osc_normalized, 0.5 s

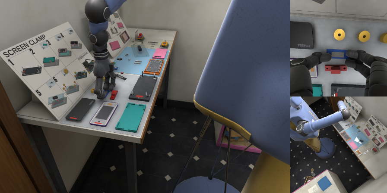R 570 225 865, -1 1 -100, 51 -86 -1, 37, tips 0 -31 159, 15 29 160, -15 29 160. Base. Camera -85 649 1366, 57 -60 -56, -72 -69 0

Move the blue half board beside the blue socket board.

[-0.001, -0.001, -0.004, 0.000, 0.000, 0.000, 0.62, 0.000, 0.008, 0.001, 0.000, -0.052, -0.005, 0.000, -0.050, 0.000, 0.000, 0.000, 0.000]
